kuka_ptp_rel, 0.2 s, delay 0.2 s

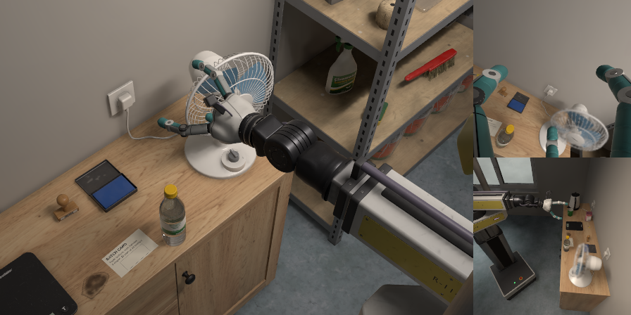R joints -49 5 5 2 -16 88, 499 519 547, 63 73 -27, 76 -65 -1, 130, tips 0 -73 147, 63 36 147, -63 37 147. Torso joints 934. Camera -352 446 1464, 62 -1 -79, 2 -100 4

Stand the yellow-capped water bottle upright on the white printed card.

PTP_REL {A1 -0.04, A2 0.1, A3 0.1, A4 -0.10, A5 0.22, A6 0.11}
GRIP(130.1)
SET_torso({t1 -6.5})
